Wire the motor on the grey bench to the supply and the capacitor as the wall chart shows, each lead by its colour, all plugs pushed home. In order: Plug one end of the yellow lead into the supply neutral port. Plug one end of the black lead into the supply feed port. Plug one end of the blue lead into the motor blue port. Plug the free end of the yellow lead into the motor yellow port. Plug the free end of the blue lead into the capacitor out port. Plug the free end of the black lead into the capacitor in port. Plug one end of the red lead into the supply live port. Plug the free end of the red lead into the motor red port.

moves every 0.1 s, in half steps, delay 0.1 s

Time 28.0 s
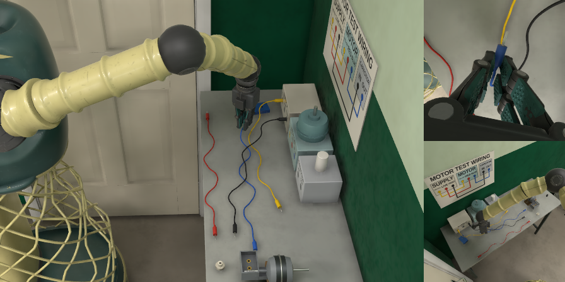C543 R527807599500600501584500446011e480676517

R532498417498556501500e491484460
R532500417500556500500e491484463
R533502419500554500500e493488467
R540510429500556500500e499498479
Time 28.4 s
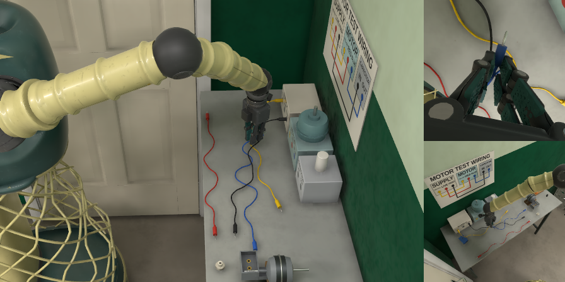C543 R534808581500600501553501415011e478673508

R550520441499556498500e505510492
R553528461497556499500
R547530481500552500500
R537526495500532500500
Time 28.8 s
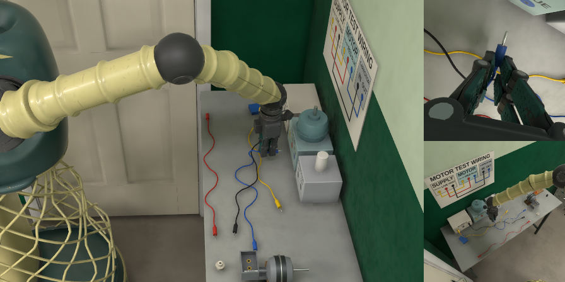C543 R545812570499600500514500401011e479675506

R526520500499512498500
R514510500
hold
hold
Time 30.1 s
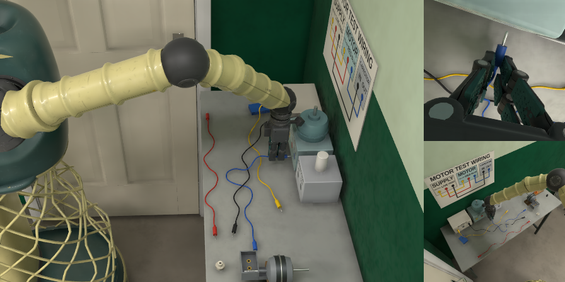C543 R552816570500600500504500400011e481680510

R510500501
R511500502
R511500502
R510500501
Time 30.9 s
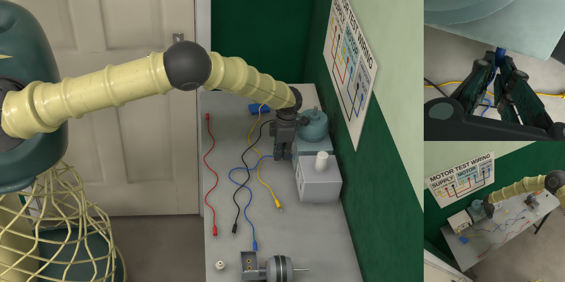C543 R556816571500600500504500400011e483683511

R514500500
R517500501
R519500500
R517500501
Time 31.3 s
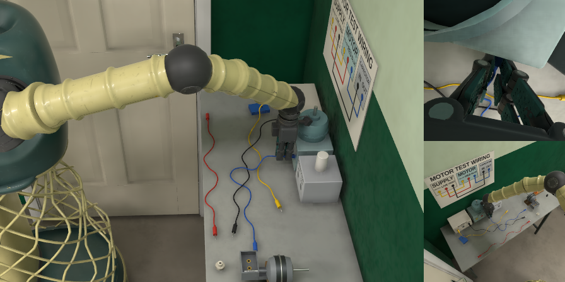C543 R557816571499600500504500400011e483685510

R520500501
R503502501500500500500
R502502499501500497500
hold
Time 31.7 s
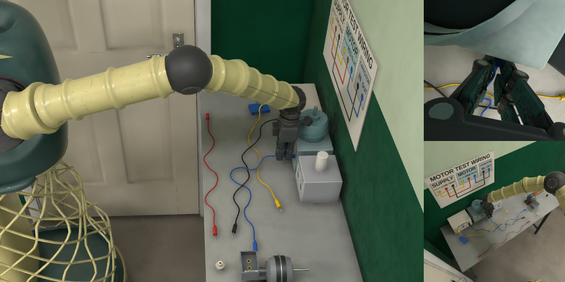C543 R558816571498600500504500400011e484686511

hold
R503500501
hold
R500500500
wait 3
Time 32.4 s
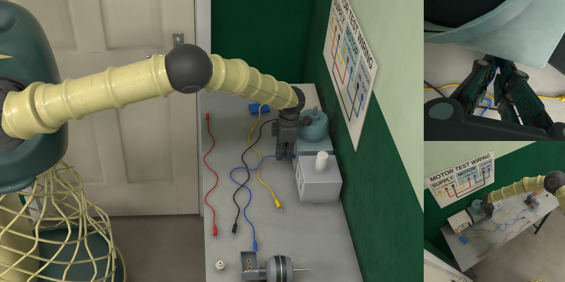C543 R558816571499600500504500400011e483685511

R500500500500500500517
hold
hold
hold
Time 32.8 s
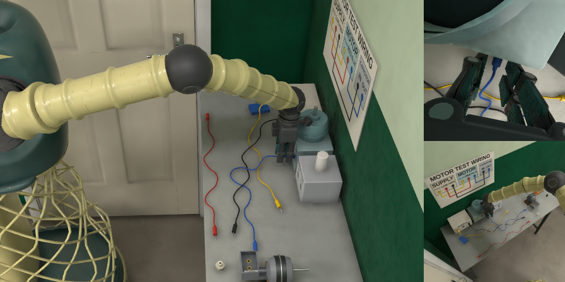C543 R558816571499600500504500400028e483685510

hold
R496484500
R492464498501500497500
R474458493501508497500
R448466486500518500508
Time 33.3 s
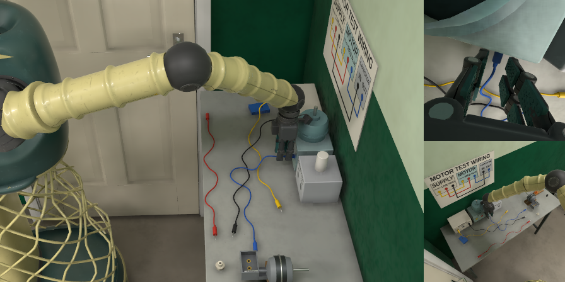C543 R557813570500600500504500400028e482682510

R446480468500532500500e474444481
R458490449500548500500e476454477
R477496434501558502500
R494498428501560502500
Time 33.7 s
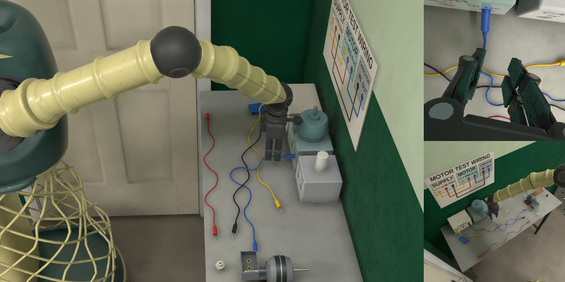C543 R547808564501600500480500402036e476670506

R504500428501560502500
R507502429499560503500
R508506428498558501500e493490485
R508512428500558500500
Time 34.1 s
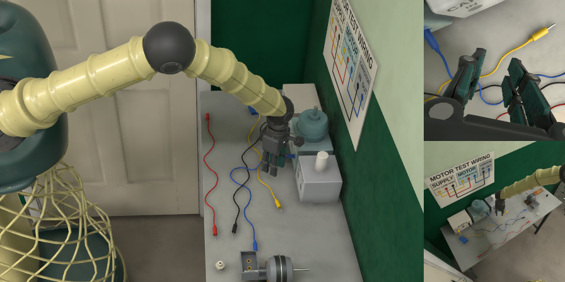C543 R547808548500600501438500421036e474665503

R504524436500558500500
R501536447500558500500
R499540465498548501500
R500534481497532499500
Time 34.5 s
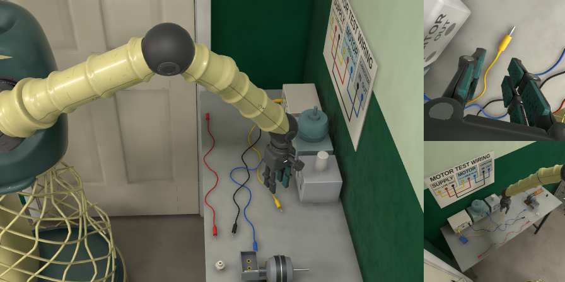C543 R548813534500600501410500456036e474666501

R499520491499516498500
hold
hold
R498500501500500500500
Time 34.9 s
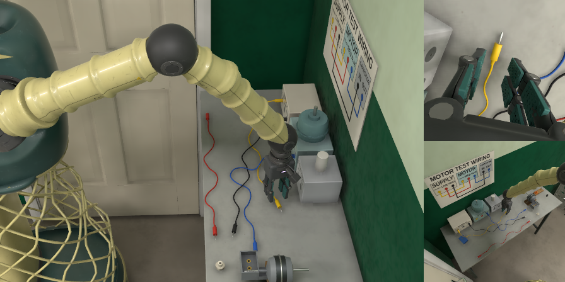C543 R548818531500600500404500470036e475668504

R499500503500500500484
R502508503
R503518505500502500500e510518501
R502526506e511522502
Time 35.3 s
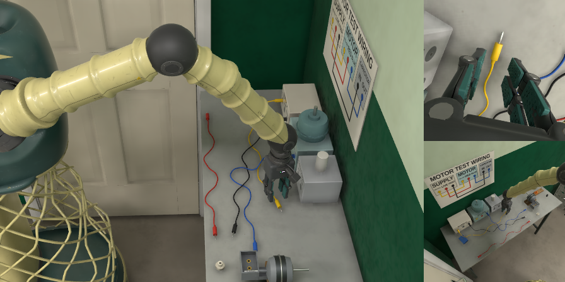C543 R548819531500600500405500470036e475668504

R500528504e510520505
R499522503e509516506
R499516503e507512503
R500510500
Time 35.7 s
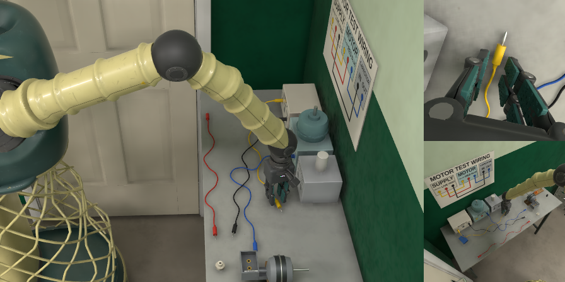C543 R548825532500600500404500471020e478672505

hold
R500498500
R499498503500500500480
hold
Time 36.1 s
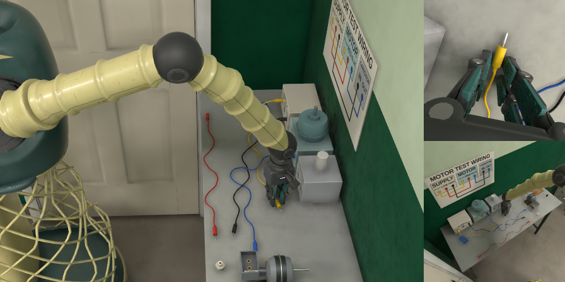C543 R548826532500600500404500471020e478673505

hold
hold
hold
hold
R498482501500494500500
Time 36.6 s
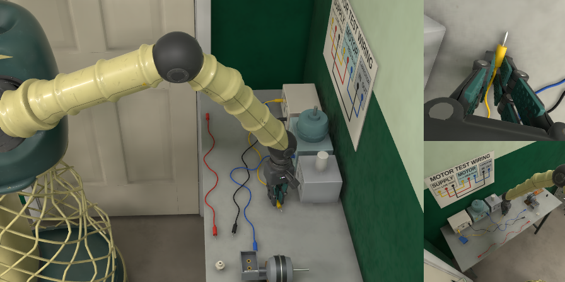C543 R548826532500600500404500471011e478673505

R498462504500486500500
R497444509500474500500
R495436518498464501500
R494436542498460501500e481468493
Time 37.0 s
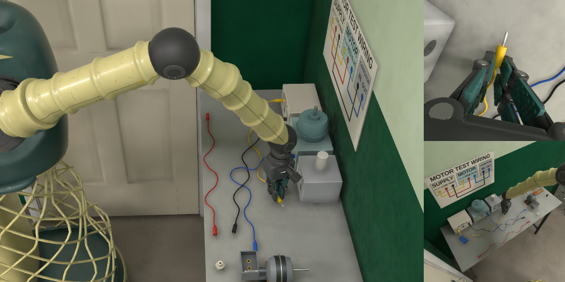C543 R548819533500600500408500461011e476669503

R488448567498458501500e487476506
R486470585500458500500
R484490596500460500500
R482500602500460500500
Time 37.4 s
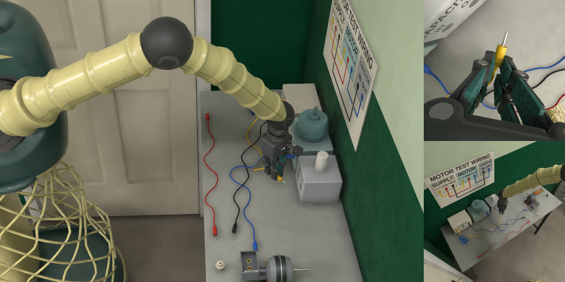C543 R546808546500600500425500434011e473663505

R482500605500458500500e508512542
R481500600500460500500e509516537
R481500600501460502500
R484500601503458501500
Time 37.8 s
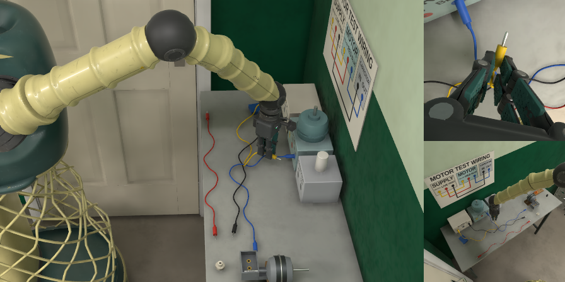C543 R542808568500600499449499414011e474665515

R487502599502458499500
R499510587500460500500
R513518572500460500500e521548529
R529530548500458500500
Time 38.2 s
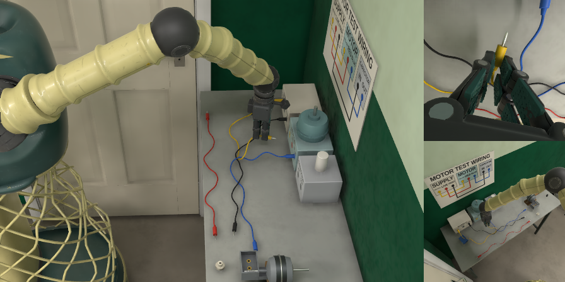C543 R539808589500600500478500402011e476670526

R538532523502462499500
R534526509502478499500
R525518503
R513510501
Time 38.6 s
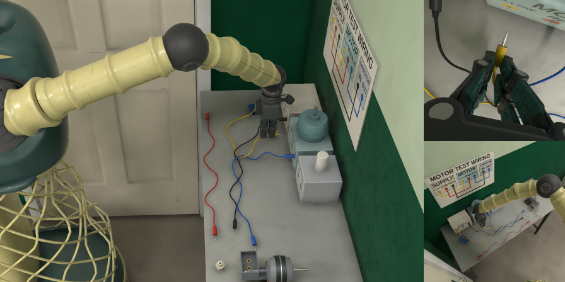C543 R546815596499600500503500400011e481682528

hold
R500500500
hold
hold
R504500502
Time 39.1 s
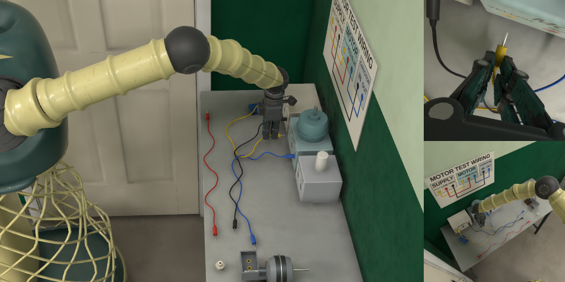C543 R548816596500600500504500400011e482684528

R508498505
R510498505
R509500503
R508500502
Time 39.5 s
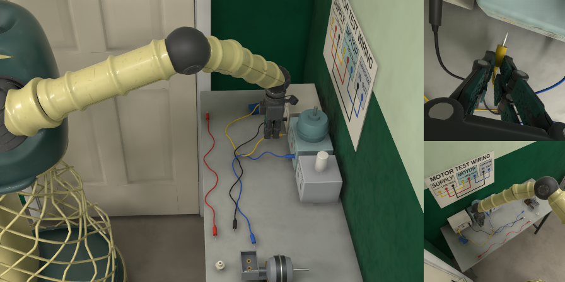C543 R550816597500600500504500400011e482686529

R510498501
R510498501
R510500501
R510500501
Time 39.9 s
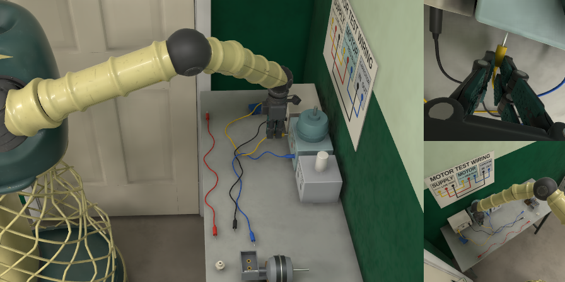C543 R552816597500600500504500400011e483687529

R510498501
R512498500
R512500500
R512500500
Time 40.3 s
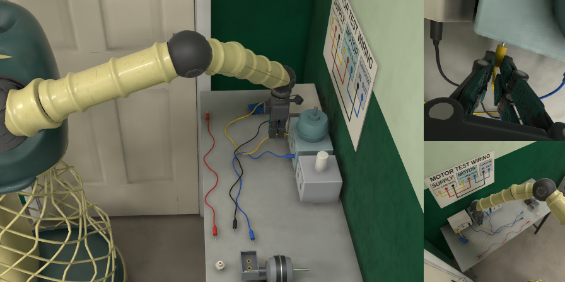C543 R554816598499600500504500400011e483688530

R512500500
R514500500
R514500500e504512495
R516500499
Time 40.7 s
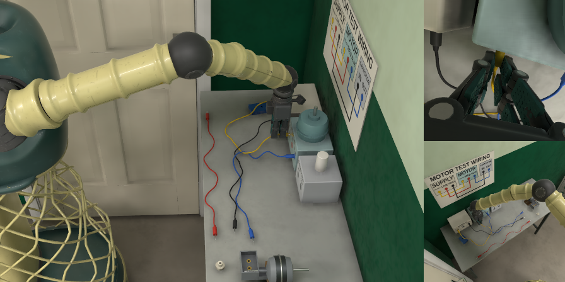C543 R556816598499600500504500400011e484690530

R519500500
R519500500
R522500500
R503502501499500498500
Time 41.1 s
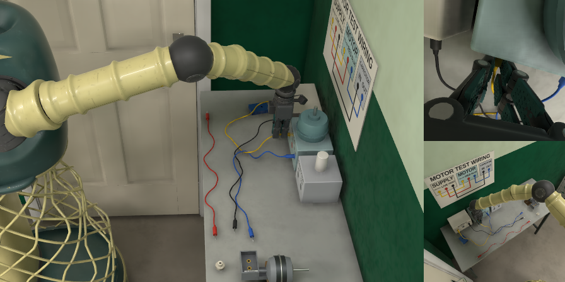C543 R557816598498600500504500400011e484692530

R502502499501500497500
hold
R502500499
hold
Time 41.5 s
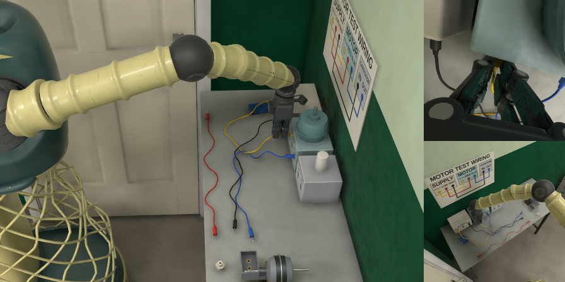C543 R557816598498600500504500400011e484691530

hold
R500500500
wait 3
R500500500500500500517
hold
hold
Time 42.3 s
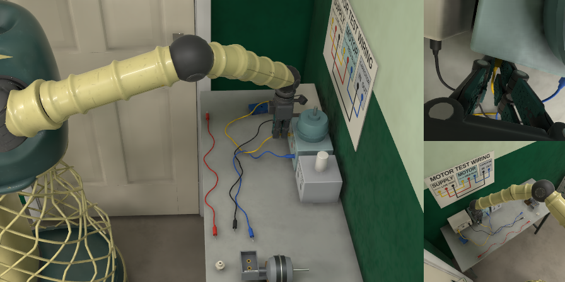C543 R557816598499600500504500400016e484691530

hold
R498496501
R496480500501500497500
R489464498
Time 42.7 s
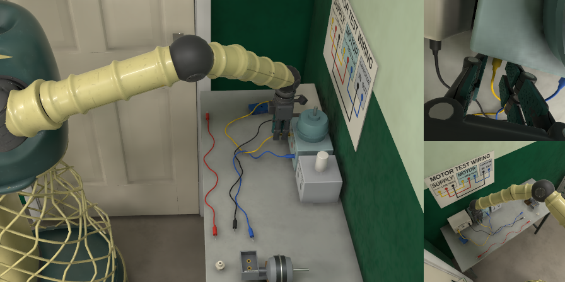C543 R557816598499600500504500400028e484691530

R470460486499506498500
R448470471500514500508
R436480446500526500500e476432459
R435490421500536500500
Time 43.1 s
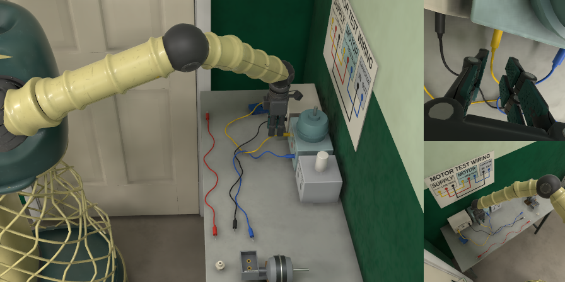C543 R550809595500600500499500400033e480680526

R447496399501542502500
R462498386501544502500
R472500380499544503500e477460439
R477500379499542503500e479466438
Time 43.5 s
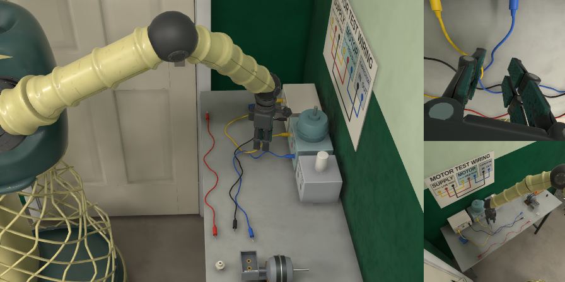C543 R539808574501600501469501405036e474666515

R479500378498542501500e478468443
R477500379498544501500e477468446
R475500380500544500500e475472447
R478498381500542500500e474474448
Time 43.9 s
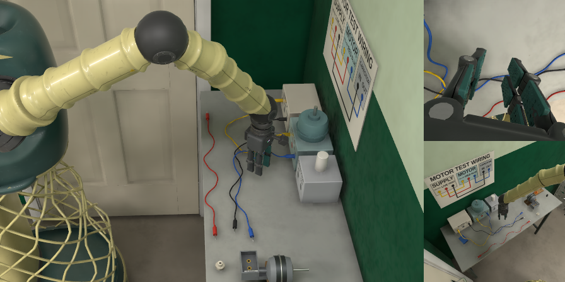C543 R534808547500600500440500420036e469658502

R476500382499542503500e475478450
R478502388498544501500e478482455
R480508399498544501500e484488465
R481518412498542501500e491496475
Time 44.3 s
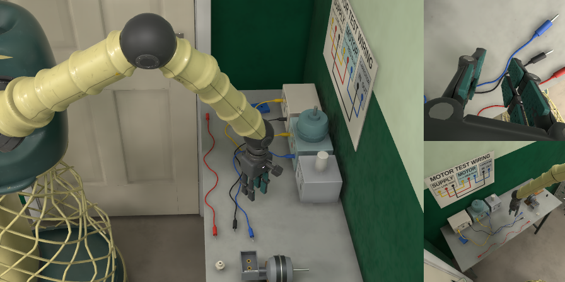C543 R529808522500600501417501444036e464653490

R488528434498542501500
R490536452500542500500
R493536471500532500500
R496532486498520501500
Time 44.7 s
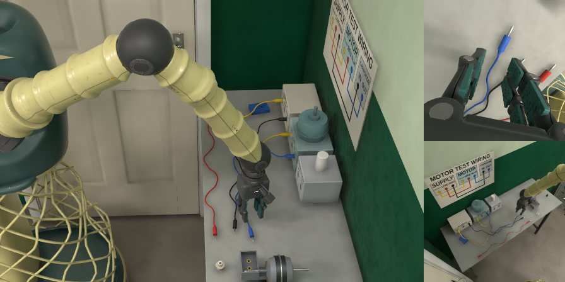C543 R526814506500600501404500473036e464654486

R497518495497510499500
hold
hold
R498498501500500500500
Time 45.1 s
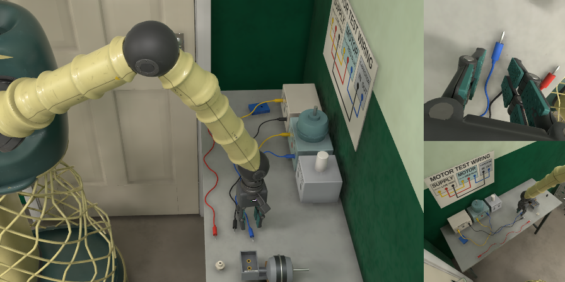C543 R526818504500600500401500483036e466656489

R500502500500500500484
R501512502
R501520502
R501526502500502500500
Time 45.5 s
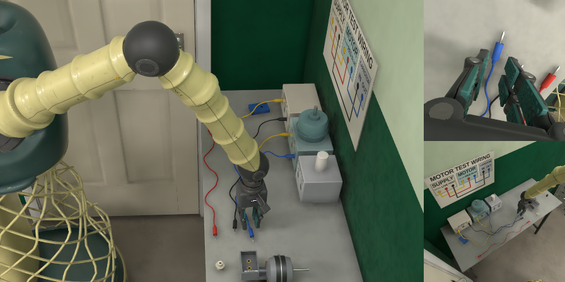C543 R526819504500600500401500483020e466657489

R501526502
R501520502
R500516500
hold
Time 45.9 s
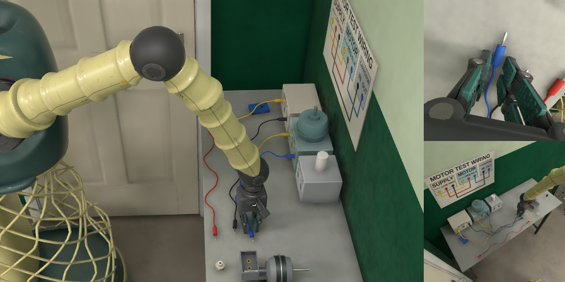C543 R526825504500600500401500484020e469661490

hold
R498498501500500500480
hold
hold
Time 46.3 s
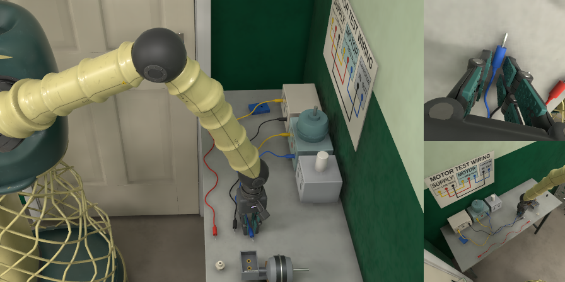C543 R526826504500600500401500484020e470662490

hold
hold
hold
R502480503500490500500
R504462509500478500500e483480478
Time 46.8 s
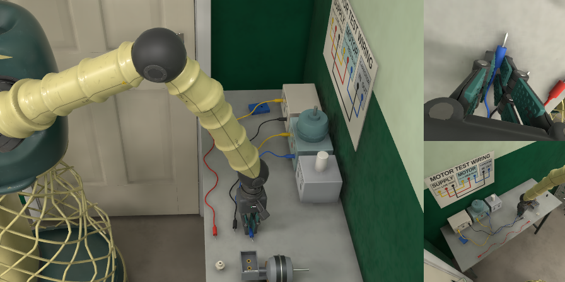C543 R526826504500600500401500484011e470662490

R509450521500462500500
R512452530500448500500
R518462543500442500500
R523476554500442500500
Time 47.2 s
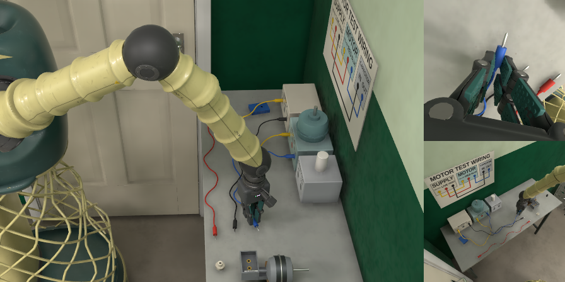C543 R528816508500600500409500458011e466657486

R526488559500442500500e510520493
R526496559500442500500e516528492
R528500558500442500500e519530497
R530500557500442500500e520532501
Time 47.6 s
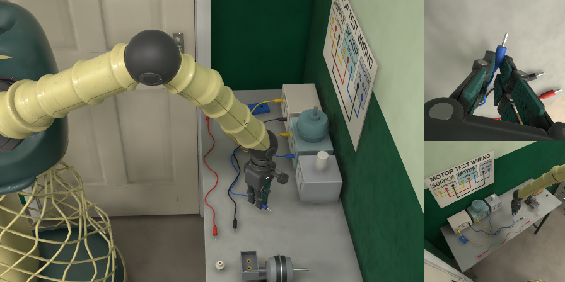C543 R533813520500600500437500423011e467660484

R533504555500442500500e521538499
R540504548500440500500
R547508536500442500500
R550512525502446499500
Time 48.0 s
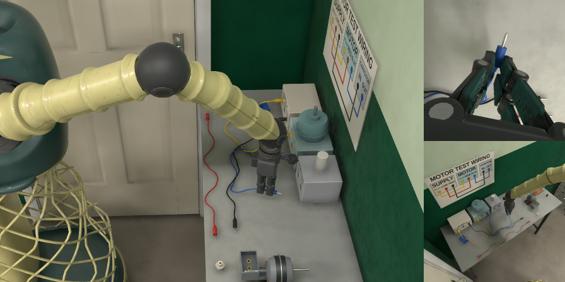C543 R541814532499600499477499403011e472669485

R545510514502466499500
R535508506501486497500
R518504503
hold
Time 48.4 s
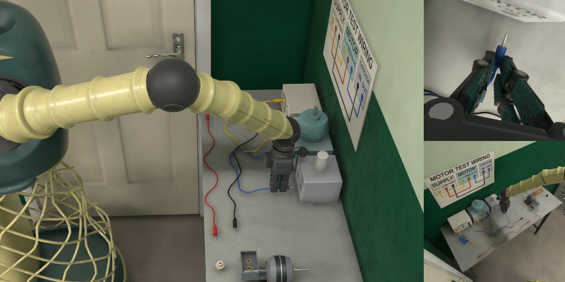C543 R550816535499600500504500400011e476677485

hold
hold
R500500500
R504500502
